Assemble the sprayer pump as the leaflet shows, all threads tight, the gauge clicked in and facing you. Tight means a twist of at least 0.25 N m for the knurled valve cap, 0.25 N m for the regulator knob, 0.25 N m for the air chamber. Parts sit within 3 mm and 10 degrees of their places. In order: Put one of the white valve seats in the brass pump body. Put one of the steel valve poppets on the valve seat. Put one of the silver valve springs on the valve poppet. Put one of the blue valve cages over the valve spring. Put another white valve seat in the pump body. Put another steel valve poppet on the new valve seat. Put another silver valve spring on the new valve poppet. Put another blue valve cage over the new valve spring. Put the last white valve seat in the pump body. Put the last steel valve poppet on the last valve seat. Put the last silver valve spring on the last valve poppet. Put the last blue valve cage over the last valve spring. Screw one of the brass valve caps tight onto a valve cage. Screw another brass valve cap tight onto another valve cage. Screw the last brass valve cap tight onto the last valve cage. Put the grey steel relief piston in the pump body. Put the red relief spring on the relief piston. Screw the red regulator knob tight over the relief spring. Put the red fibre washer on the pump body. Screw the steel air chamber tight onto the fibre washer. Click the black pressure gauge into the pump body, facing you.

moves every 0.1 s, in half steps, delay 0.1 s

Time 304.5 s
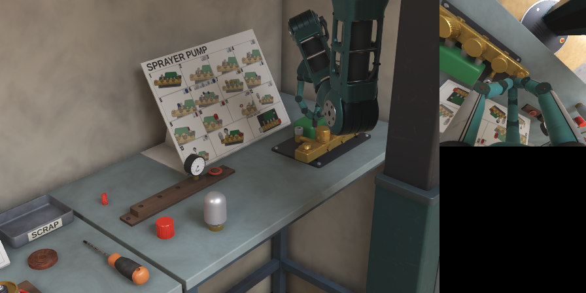C526 R553638595499600499437499423002t500492652i509505652m491505652e553607522

R574488580503510497500
R572488579501510498500
R575488579501510498500
R575488579501510498500
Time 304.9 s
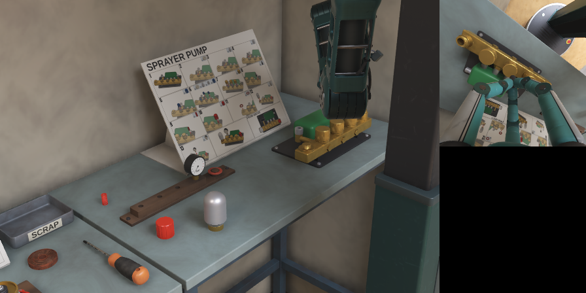C526 R570635612499600500431499428002t500492652i509505652m491505652e554605539

R574490578501510498500
R570492575501510498500
R566496568501510498500
R547504551501508498500
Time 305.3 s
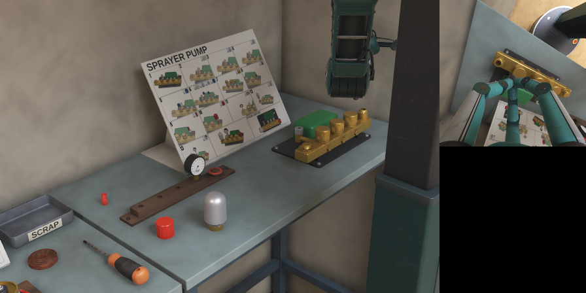C526 R586634628500600499426499433002t500492652i509505652m491505652e560599556

R526510531
R510508513
hold
R498500499
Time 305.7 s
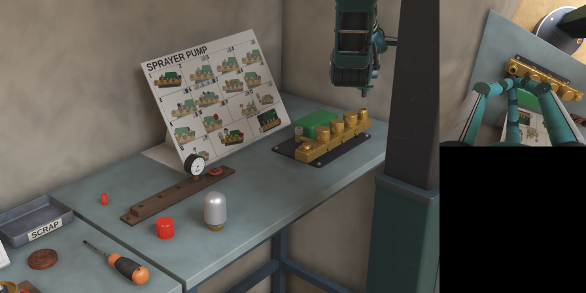C526 R589635632500600500425500434002t500492652i509505652m491505652e562597559

hold
R500502500
R502518501
R500536500
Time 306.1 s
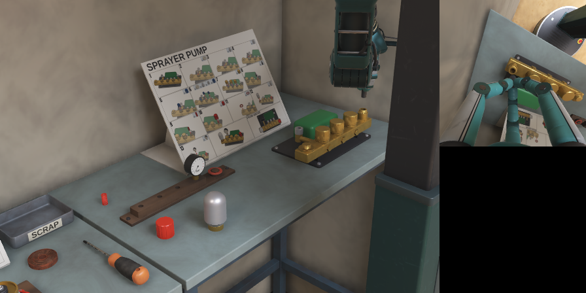C526 R589637632500600500425500434002t500492652i509505652m491505652e562598559

R500540500
R500536500
R501528498
R500522497
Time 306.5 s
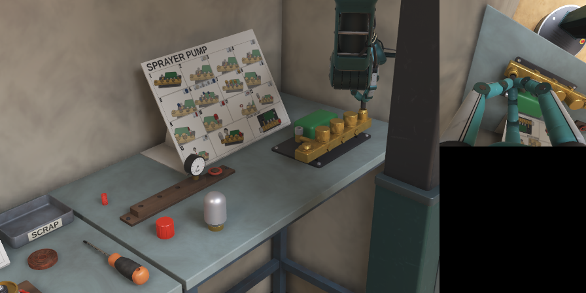C526 R589645632500600500425500434002t500492652i509505652m491505652e561598557

R500518500
R499516502
R500514500
R498514499
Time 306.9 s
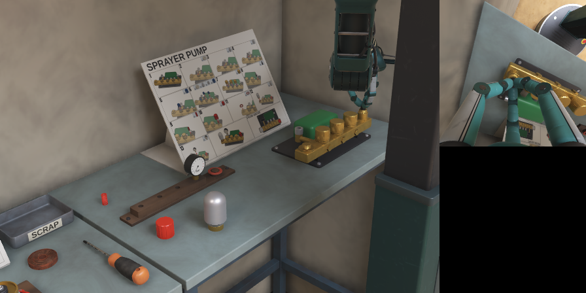C526 R589649632500600500425500434002t500492652i509505652m491505652e561599556

hold
hold
R500500500
Rt500507496i491493494m510493493
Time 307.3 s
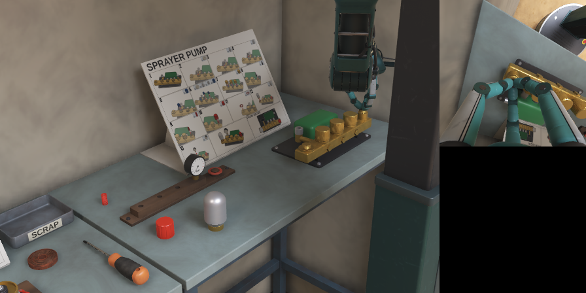C526 R589650632500600500425500434002t500492652i508505652m492505652e561599556

Rt500505497i493495495m508495495
Rt500502499i498498498m503498498
Rt500499500i501500500m499500500
Rt500499500i501501500m499501500
Rt500498500i501501500m498501500
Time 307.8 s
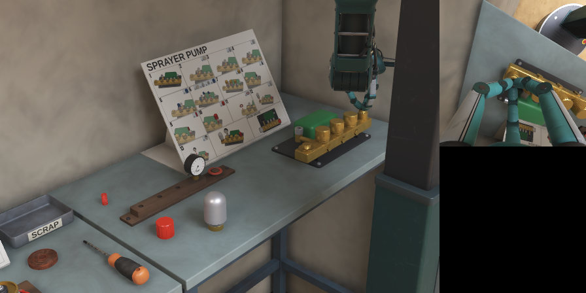C526 R589650632500600500425500434004t500490652i510506652m491505652e561599556

Rt500498500i502501500m498501500
Rt500497500i503502500m497502500
Rt500497500i502501500
hold
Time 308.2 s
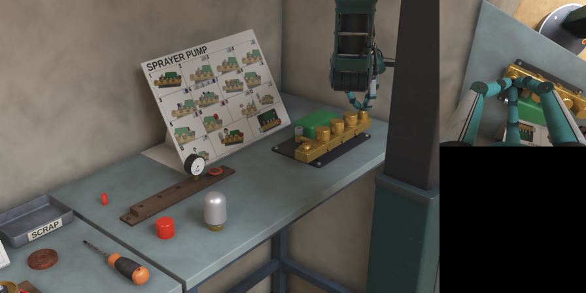C526 R589650632500600500425500434010t500488652i512507652m488507652e561599556

Rt500498500
R500498500i501500500
R498484499
R494470498t500497500i503502500m497502500
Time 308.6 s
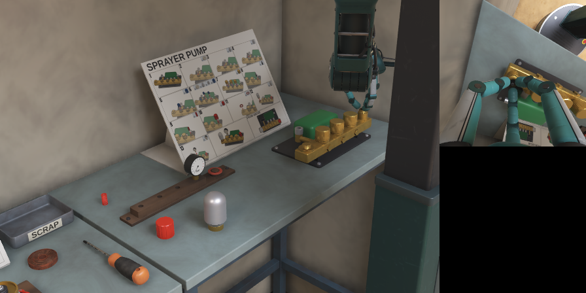C526 R589648632500600500424500434013t500485652i513507652m487508652e561599556

R478468490500494500500t500493500i506504500m494503500
R458474479500488500500
R434484464500482500500
R413492455500476500500
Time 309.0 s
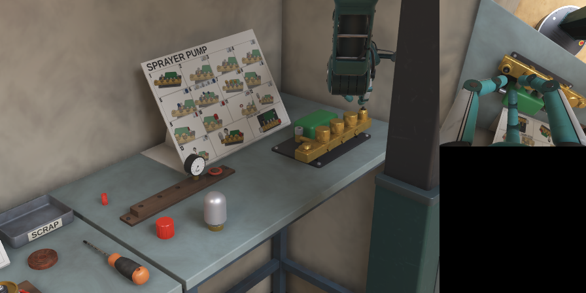C526 R580643627500600500430501428026t500479652i518511652m482510652e558601551

R404496450499474502500
R404498450499474502500
R403500452499474502500
R403502452499472502500
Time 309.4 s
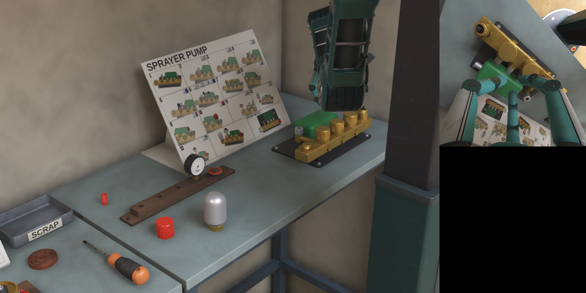C526 R559642617500600500446501416027t500478652i519511652m481511652e552605539

R403502452499472502500
R402502449499472502500
R401500451499470502500
R401500451499468502500
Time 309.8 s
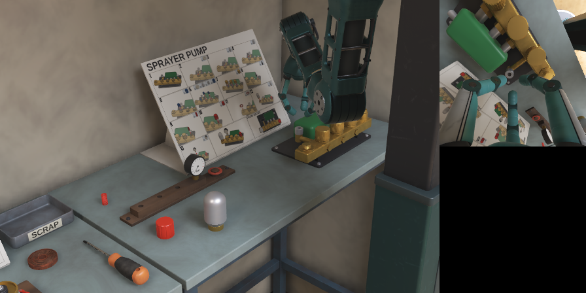C526 R537642606501600500466501406027t500478652i519511652m481511652e550606530

R401500451499466502500
R401502451499466502500
R403502452499466502500
R403500452499464502500
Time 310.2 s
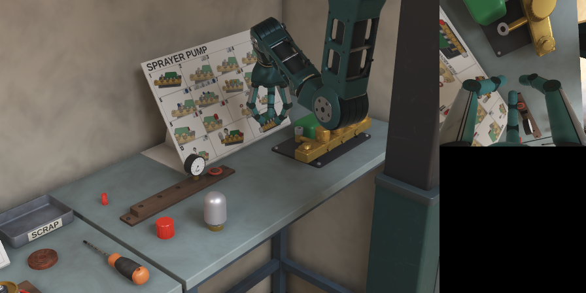C526 R516642595501600500491500400027t500478652i519511652m481511652e550607526

R400500452499464502500
R400500452499466502500
R400500452499466502500
R398500451499464502500
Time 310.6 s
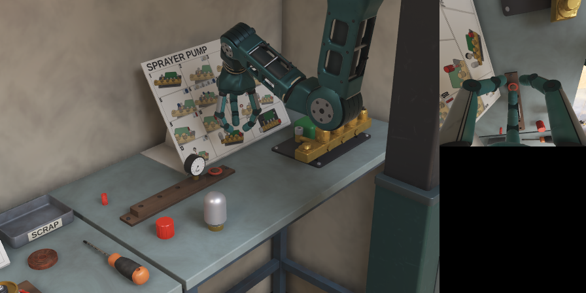C526 R495642584501600501517500402027t500478652i519511652m481511652e545606527

R399502449499464502500
R401504451497466503500
R401506453497470503500
R403508452500472503500
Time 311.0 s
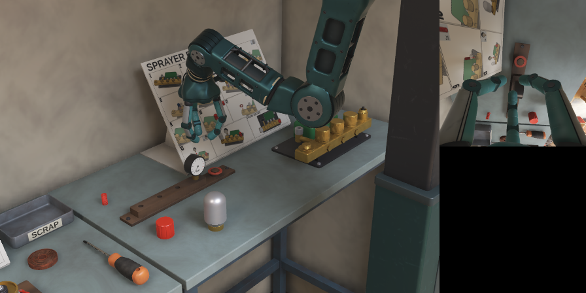C526 R473643573501600500542500409027t500478652i519511652m481511652e536605530

R401512451500476503500
R403516452499478502500
R403518452499478502500
R403518452499480502500
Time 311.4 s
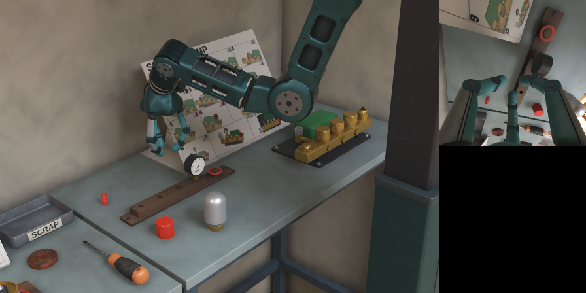C526 R451646563501600500557500418027t500478652i519511652m481511652e523601530

R405518452499480502500
R405518452500480503500
R408520454500482503500
R415522459499482502500
